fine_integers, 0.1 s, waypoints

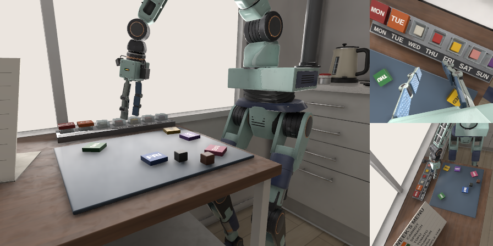R 468 -256 87, 9 -16 -98, -89 -46 0, 61. Base. Camera 868 475 235, -66 -72 -23, -74 68 0
46809,-25607,8675,25987,-15758,2424,6109,0,0,0

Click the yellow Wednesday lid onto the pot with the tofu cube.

40162,-19439,7678,20860,-21273,2126,6015,4,1,-1
